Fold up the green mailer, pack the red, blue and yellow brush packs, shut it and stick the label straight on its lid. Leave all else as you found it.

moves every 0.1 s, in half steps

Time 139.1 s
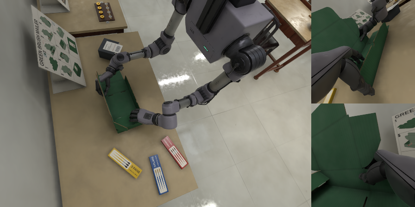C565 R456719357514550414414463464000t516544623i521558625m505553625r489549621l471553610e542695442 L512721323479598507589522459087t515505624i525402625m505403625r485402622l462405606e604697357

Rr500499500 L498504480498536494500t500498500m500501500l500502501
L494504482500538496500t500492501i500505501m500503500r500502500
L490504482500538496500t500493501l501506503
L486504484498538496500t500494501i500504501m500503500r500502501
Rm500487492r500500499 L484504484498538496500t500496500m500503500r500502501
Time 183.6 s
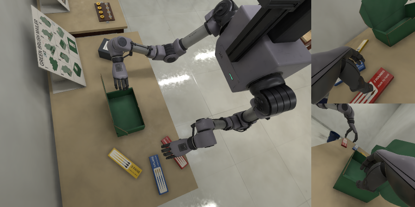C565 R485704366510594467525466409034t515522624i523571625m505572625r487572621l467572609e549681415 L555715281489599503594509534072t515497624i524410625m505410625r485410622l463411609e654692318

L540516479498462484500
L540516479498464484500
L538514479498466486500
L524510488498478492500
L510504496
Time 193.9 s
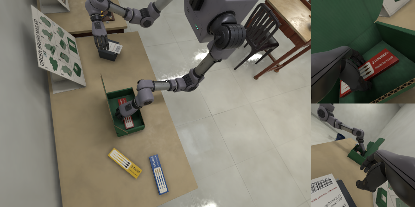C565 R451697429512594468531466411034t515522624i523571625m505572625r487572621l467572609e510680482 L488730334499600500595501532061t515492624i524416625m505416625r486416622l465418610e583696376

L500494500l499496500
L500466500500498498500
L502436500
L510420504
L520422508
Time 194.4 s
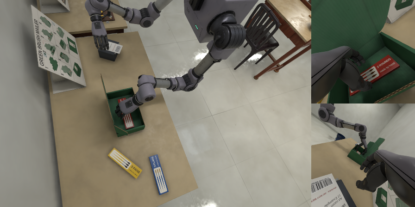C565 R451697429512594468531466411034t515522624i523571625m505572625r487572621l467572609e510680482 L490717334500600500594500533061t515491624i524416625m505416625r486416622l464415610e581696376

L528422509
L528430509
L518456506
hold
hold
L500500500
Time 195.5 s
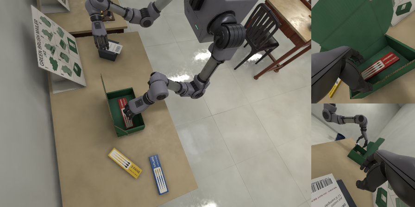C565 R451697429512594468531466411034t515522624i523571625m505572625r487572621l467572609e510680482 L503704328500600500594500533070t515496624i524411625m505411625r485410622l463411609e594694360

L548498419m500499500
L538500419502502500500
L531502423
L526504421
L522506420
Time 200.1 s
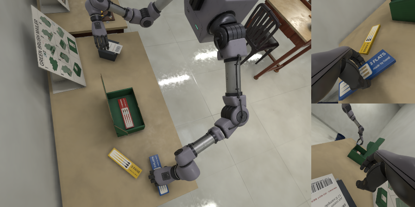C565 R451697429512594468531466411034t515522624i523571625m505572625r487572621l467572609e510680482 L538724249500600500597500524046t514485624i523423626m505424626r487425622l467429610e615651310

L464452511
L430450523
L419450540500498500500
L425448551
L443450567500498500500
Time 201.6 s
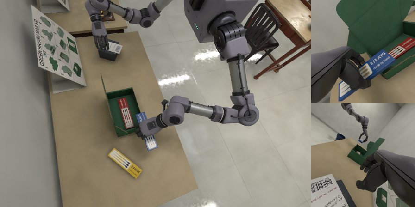C565 R451697429512594468531466411034t515522624i523571625m505572625r487572621l467572609e510680482 L517697304501600500596500529046t515485625i523423626m505424625r487425622l467429610e622650311

L488502600500498500500
L476508594
L468512585500498500500
L455518573
L443522563500498498500
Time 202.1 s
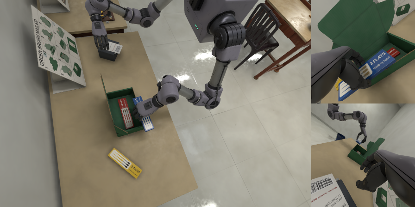C565 R451697429512594468531466411034t515522624i523571625m505572625r487572621l467572609e510680482 L511699327499600499595501532046t515485625i523423626m505424625r487425622l467429610e604690349

L427528553
L415532540500500498500
L428526525
L464512513
hold
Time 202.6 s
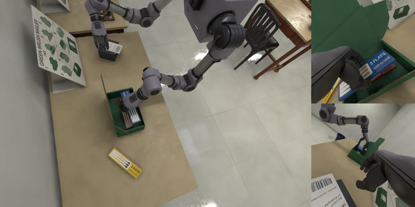C565 R451697429512594468531466411034t515522624i523571625m505572625r487572621l467572609e510680482 L494705336501600500595499532046t515485625i523423626m505424625r487425622l467429610e580695375

L502500498
hold
Lt501477495r500502500
hold
L500500498
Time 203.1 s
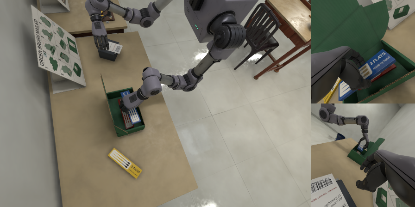C565 R451697429512594468531466411034t515522624i523571625m505572625r487572621l467572609e510680482 L494705336500600500595500532046t515485624i523423626m505424625r487425622l467429610e580695375

hold
L498500498
hold
hold
L492524496
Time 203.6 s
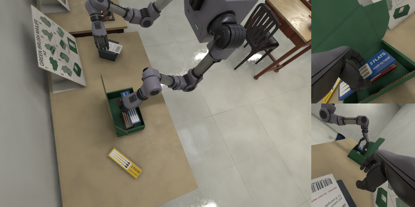C565 R451697429512594468531466411034t515522624i523571625m505572625r487572621l467572609e510680482 L494705336500600500595500532046t515485624i523423626m505424625r487425622l467429610e580695375

L482550492
L478560492
L480558492
L484556494
L490554496
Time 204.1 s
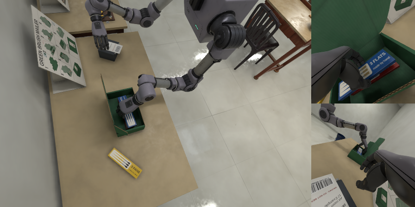C565 R451697429512594468531466411034t515522624i523571625m505572625r487572621l467572609e510680482 L489719334501600500595499532046t514485624i523423626m505424625r487425622l467429610e580695375

L496544500
L500528500500498502500
L500514500
hold
hold
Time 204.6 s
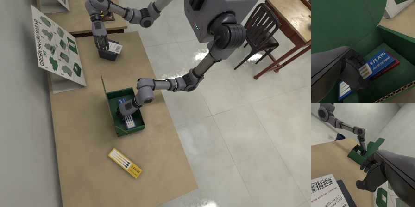C565 R451697429512594468531466411034t515522624i523571625m505572625r487572621l467572609e510680482 L489726334500600500594500533046t514485624i523423626m505424625r487425622l467429610e582696376

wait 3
Lt501483498i499510499m500505499
Lt500494500i500503500m500502500r500501500
Lt500501500i500499500m500499500r500499500
Ll500499500
Li500499500m500499500r500499500l500498500
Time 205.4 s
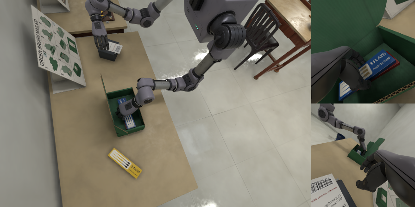C565 R451697429512594468531466411034t515522624i523571625m505572625r487572621l467572609e510680482 L489726334500600500594500533050t514487624i523422626m505422626r487424622l467429610e582696376

Lt500500499i500499500m500499500r500499500
Lt500502500i500497500m500497500r500497500l499496500
Lt500506500i501494500m500494500r499492500l498492500
Lt501505500l498490500
Lt501502500i500497500l499494500
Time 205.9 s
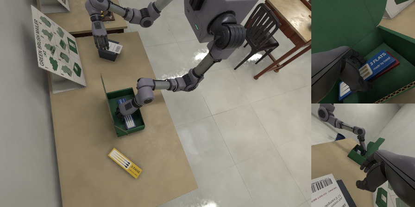C565 R451697429512594468531466411034t515522624i523571625m505572625r487572621l467572609e510680482 L489726334500600500594500533061t515492624i524416626m505417626r486416622l465418610e582696376

L500496500t500499500l499496500
L502472502t500499500
L504446502t500499500
L512434504
L520436508
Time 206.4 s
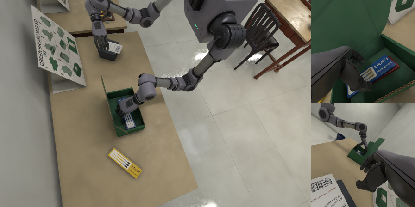C565 R451697429512594468531466411034t515522624i523571625m505572625r487572621l467572609e510680482 L490715334500600500594500533060t515491624i524415626m505416626r486415622l464416610e581696375

L526436509
L524440510
L514462504
L506486502
hold
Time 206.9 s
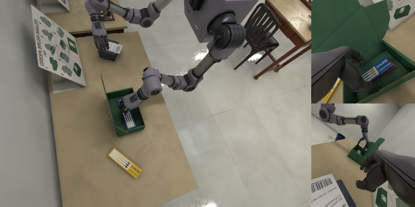C565 R451697429512594468531466411034t515522624i523571625m505572625r487572621l467572609e510680482 L494705336500600500594500533060t515491624i524415626m505416626r486415622l464416610e580695375

L500500500
L504500496t500502500i500499499m500498499r500498500l500498500
L526494477500492500500t500505500i500495499m500494499r500495500l499496500
L551488457500484500500t500506500m500494500r500495500
L565486439500478500500t500504500i500496500l499497499
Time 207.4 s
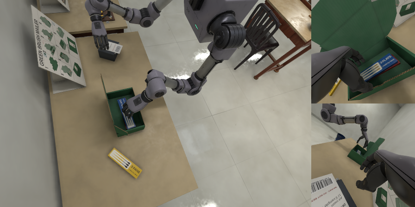C565 R451697429512594468531466411034t515522624i523571625m505572625r487572621l467572609e510680482 L501703330500600500592500540070t515496624i524411625m505410625r485411622l463412609e586695369

L567486427500476500500
L556488419500476500500
L546492413500476500500
L534498411502478498500
L524502414500480500500
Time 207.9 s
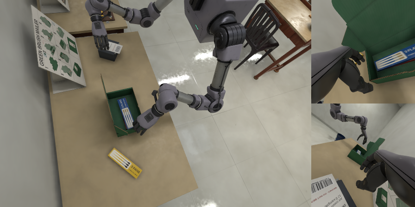C565 R451697429512594468531466411034t515522624i523571625m505572625r487572621l467572609e510680482 L514701308501600501581499558072t515497624i524410625m505410626r485410622l463410609e608684339

L510506416500482500500
L500510420500482500500
L488516416500482500500
L480522412498482500500
L468528411498482500500
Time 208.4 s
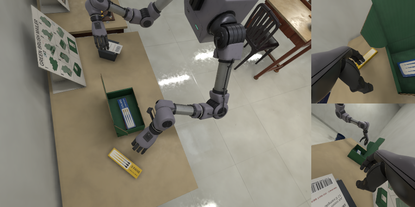C565 R451697429512594468531466411034t515522624i523571625m505572625r487572621l467572609e510680482 L512705285501600501571499571072t515497624i524410625m505410626r485410622l463410609e607675327

L458530417498482500500l500501500
L457528433498486500500
L461526449498490500500l500499500
L465524459498492500500
L461526459498492500500
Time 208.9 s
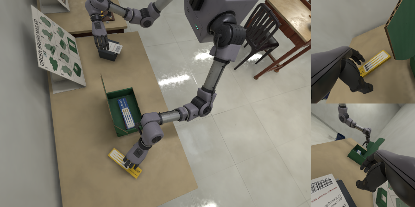C565 R451697429512594468531466411034t515522624i523571625m505572625r487572621l467572609e510680482 L502712269501600501562499578072t515497624i524410625m505410626r485410622l463409609e588678330

L447532449498490500500
L439536447498490500500
L453526467
hold
L500504502498500500500
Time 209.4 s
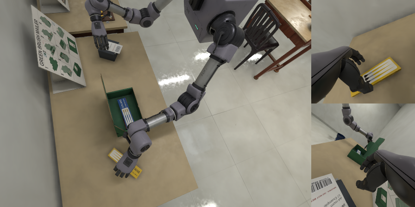C565 R451697429512594468531466411034t515522624i523571625m505572625r487572621l467572609e510680482 L492718261501600501558499582072t515497624i524410625m505410626r485410622l463410609e569675332

hold
L498504500
L496528500498500500500
L498554502
L500562504
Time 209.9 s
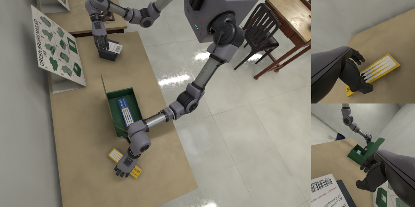C565 R451697429512594468531466411034t515522624i523571625m505572625r487572621l467572609e510680482 L492726261500600500558500582072t515497624i524410625m505410626r485410622l463410609e568676334

L500550502498500502500
L500528500
hold
hold
Lt500497500i500503500m500502500r500501500l500501500
Lt500494500i499507500m500505500r500504500l501505501
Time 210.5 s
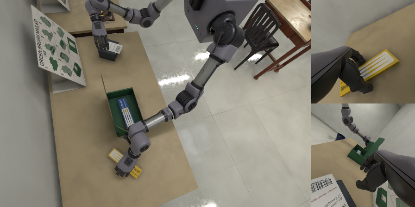C565 R451697429512594468531466411034t515522624i523571625m505572625r487572621l467572609e510680482 L492731261500600499558501582069t515495624i524412625m505411626r485411622l463411609e568677335

Lt500491500i499509500m500508500r501508500l502507501
Lt500490500i499510500m500510500r501510500l502509500
Lt500489500i499510500m500511500r501510500l502510500
Lt500490500i500505500m500507500l502509500
Lt500501500i500500501m500500499r500505500l501504500
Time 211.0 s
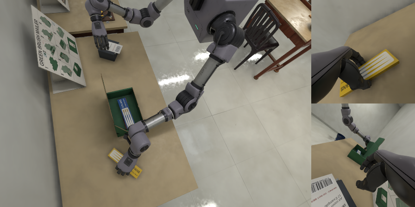C565 R451697429512594468531466411034t515522624i523571625m505572625r487572621l467572609e510680482 L492731261500600499558501582049t515486625i523422625m505422626r486422622l466425610e568677335

Lt501492499i500503500m500501499r500501499l500502500
Lt501484498i499508499m500504499r500502499
Lt502477496i499511498m500506499r500503499
Lt501479496r500502500
Lt501478496i499513498m500508499r500503500l501503500
L500496500
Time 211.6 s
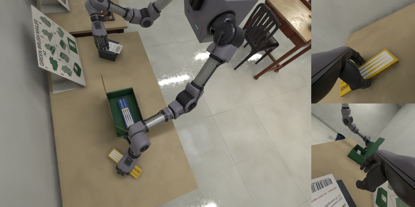C565 R451697429512594468531466411034t515522624i523571625m505572625r487572621l467572609e510680482 L492731261500600499558501582046t515484624i523423626m505423625r486422622l467428610e568677335

L500480500
L500464500
L500454498
L502452502
L516460514500502500500
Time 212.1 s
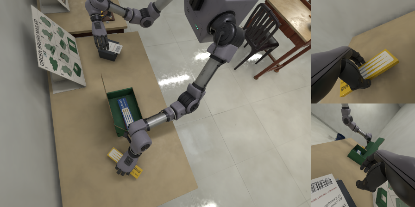C565 R451697429512594468531466411034t515522624i523571625m505572625r487572621l467572609e510680482 L492721262499600499558501582046t515484624i523423626m505423626r487423622l467429610e570676333

L533470527500504500500
L543476533502506500500
L543474535502508500500
L541472539500510500500
L539472543500508500500
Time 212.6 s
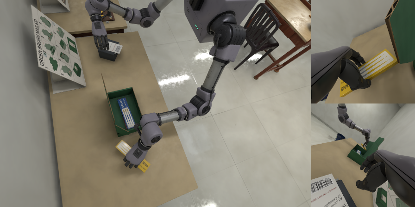C565 R451697429512594468531466411034t515522624i523571625m505572625r487572621l467572609e510680482 L503714271499600499563502578046t515484624i523424626m505423626r487423622l467429610e587679331

L541474545502508498500
L539474543502508498500
L537474541502510500500
L533476543502510500500
L533476549502510500500
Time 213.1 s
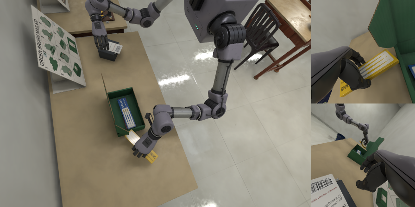C565 R451697429512594468531466411034t515522624i523571625m505572625r487572621l467572609e510680482 L513707282500600499569501573046t515484624i523424626m505423626r487423622l467429610e605676327

L533472557502510500500
L535470569502512500500
L534468579500516500500
L528470591502518500500
L518472600502520500500
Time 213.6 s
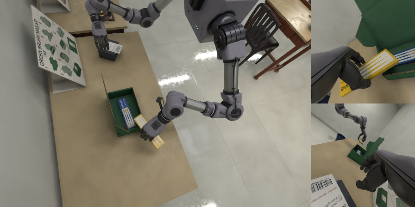C565 R451697429512594468531466411034t515522624i523571625m505572625r487572621l467572609e510680482 L521699303499600499578501563046t515484624i523424626m505423626r487423622l467429610e621666322

L502478604502522500500t503478496i499512498m500508498
L482488602502524500500
L460498599502524500500
L442508587500524500500
L427518571500524498500
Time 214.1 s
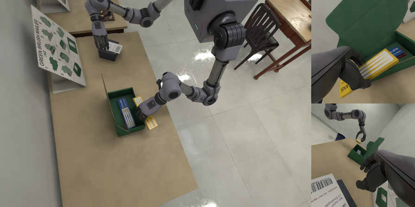C565 R451697429512594468531466411034t515522624i523571625m505572625r487572621l467572609e510680482 L513698327499600499589501546046t516484624i523423626m505423625r487423622l467429610e606690352

L419526558500522498500
L413530542500520500500t501477495
L413532530500516500500
L442524515500510500500
L476510506
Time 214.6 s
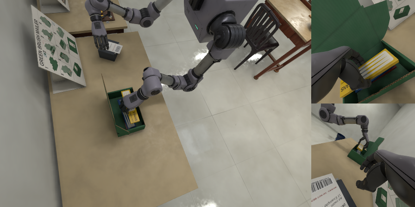C565 R451697429512594468531466411034t515522624i523571625m505572625r487572621l467572609e510680482 L494705336500600500595500532046t515484624i523423626m505423625r487423622l467429610e581695375

hold
hold
hold
hold
L492528496
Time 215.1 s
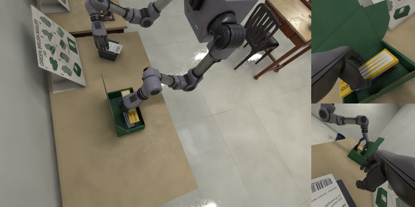C565 R451697429512594468531466411034t515522624i523571625m505572625r487572621l467572609e510680482 L494705336499600500595501533046t515484624i523423626m505423625r487423622l467429610e580695375

L482558492500498500500
L476570490
L476560492
L484548494500500500500
L494534498t500478496
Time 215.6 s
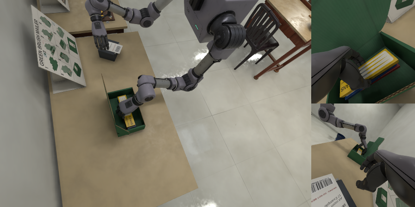C565 R451697429512594468531466411034t515522624i523571625m505572625r487572621l467572609e510680482 L489721334500600500594500533046t515484624i523423626m505423625r487423622l467429610e581696376

L500518500
hold
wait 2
Lt501488498i500506499m500504499r500501500
Lt501500500i500500501m500501500r500501500
Lt500501500i500499500m500499500r500499500l500499500
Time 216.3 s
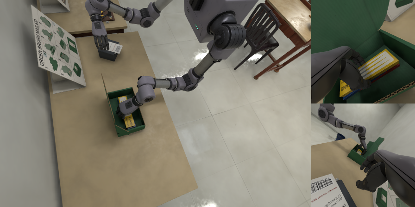C565 R451697429512594468531466411034t515522624i523571625m505572625r487572621l467572609e510680482 L489722334500600500594500533048t514486624i523423626m505423625r486422622l467429610e581696376

hold
Lt499500500i500499500m500499500r500498500l500498500
Li500499500m500499500r500498500l500498500
Lt500504500i500495500m500495500r500495500l499495500
Lt501506500i501494500m500494500r499495500l498492500
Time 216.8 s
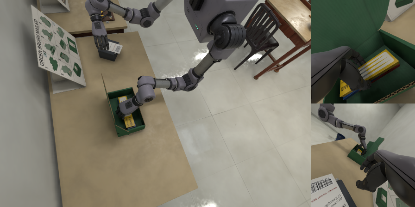C565 R451697429512594468531466411034t515522624i523571625m505572625r487572621l467572609e510680482 L489722334500600500594500533053t514488624i523420626m505420626r486419622l466426610e581696376

Lt501504500l498490500
Lt501501500
L502488500t500499500l499496500
L506466502t500499500
L512450504
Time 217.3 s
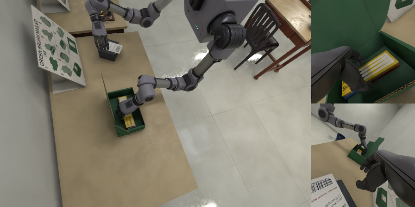C565 R451697429512594468531466411034t515522624i523571625m505572625r487572621l467572609e510680482 L489719334500600500594500533061t515491624i524415626m505415626r486416622l464415610e581696376

L518446508
L522446510
L522446510
L518458506
hold
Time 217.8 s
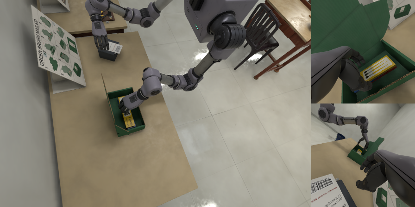C565 R451697429512594468531466411034t515522624i523571625m505572625r487572621l467572609e510680482 L495705336499600500594501533061t515491624i524415626m505415626r486416622l464415610e581696376

L502496500
hold
hold
R505480538 L534486511
R513460574 L570472523
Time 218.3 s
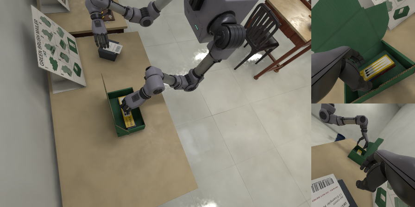C565 R452694434512594468531466411034t515522624i523571625m505572625r487572621l467572609e510680484 L499703337500600500594501533061t515491624i524415626m505415626r486416622l464415610e582696376

R540454581 L593468532
R567460557 L591468530
R589462530 L560476515
R590468516 L522492504
R558480509
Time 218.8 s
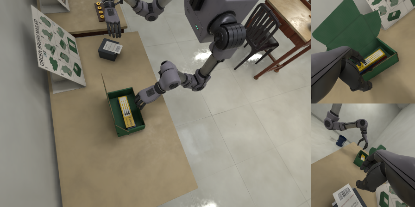C565 R470684445511594468531466411034t515522624i523571625m505572625r487572621l467572609e519684504 L514697342499600500594501533061t515491624i524415626m505415626r486416622l464415610e595697378

R522492504
hold
hold
hold
hold
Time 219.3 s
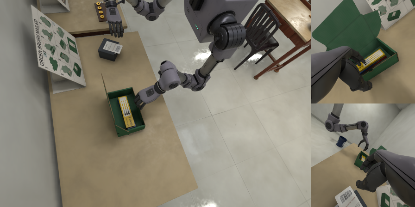C565 R471684445512594468531466411034t515522624i523571625m505572625r487572621l467572609e521685506 L514697342500600500594500533061t515491624i524415626m505415626r486416622l464415610e595697378

L500500502
L502500502
hold
hold
hold
B500501500
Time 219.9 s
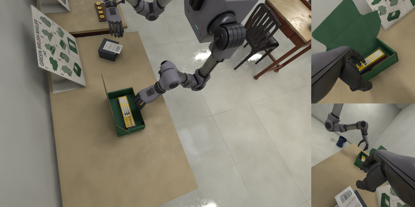C565 R471684445512594468531466411034t515522624i523571625m505572625r487572621l467572609e521685506 L514697342500600500594500533061t515491624i524415626m505415626r486416622l464415610e595697378

B502507503
B506519507
B510532512
B513545516
B516553520
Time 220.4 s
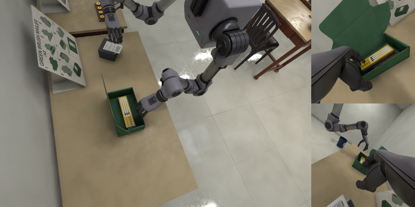C565 R471684429513594468533466412034t515522624i523571625m505572625r487572621l467572609e519685492 L517698328500600500593500536061t515491624i524415626m505415626r486416622l464415610e597697366

B518559522
B518561523
B518560522
B517556521
B515549518
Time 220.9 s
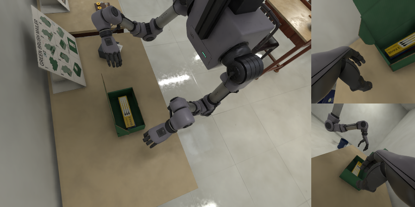C565 R474684387516594470540466415034t515522624i523571625m505572625r487572621l467572609e516685453 L528697290500600500590500544061t515491624i524415626m505415626r486416622l464415610e604697334

R500500502 B511537514
B508526510
B503512505
hold
hold
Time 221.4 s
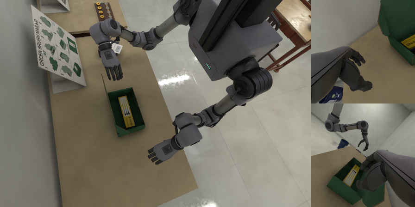C565 R476684371517594470543466416034t515522624i523571625m505572625r487572621l467572609e516685439 L533697275500600500589500546061t515491624i524415626m505415626r486416622l464415610e608697323

hold
hold
hold
hold
hold
